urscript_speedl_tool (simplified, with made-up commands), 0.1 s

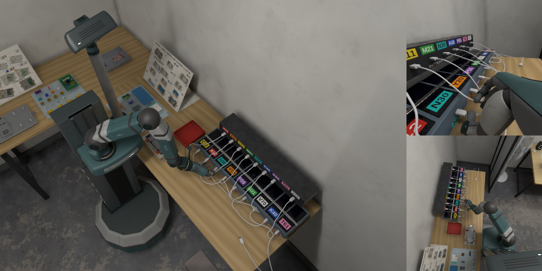R -8 1635 912, 52 71 47, 67 0 -74, 10, tips 18 29 106, 18 65 108, 6 43 74. Base. Camera 1703, -2 82 57, 100 3 0

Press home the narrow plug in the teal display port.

speedl(in_tool([-0.012, 0.012, 0.061, 0.14, -0.09, -0.02]), a=5)
rq_move(230)
set_thumb([0.000, 0.000, 0.000])
set_index([0.000, 0.000, 0.000])
set_middle([0.000, 0.000, 0.000])
set_base([0.000, 0.000, 0.00])
